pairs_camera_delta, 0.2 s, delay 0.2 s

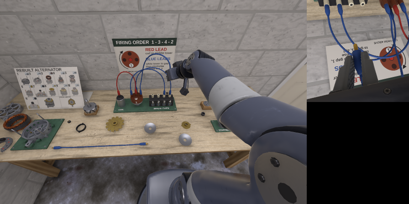R 86 -130 580, -27 -4 96, -93 28 -25, 14. Base. Head -2 46. Camera 663, 0 -70 -72

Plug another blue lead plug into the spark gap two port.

position x=-13 y=-8 z=+66 rotation rx=+2.9 ry=-2.1 rz=-2.3 grip=-13 | base forward=+0 left=+0 turn_left=+0.0
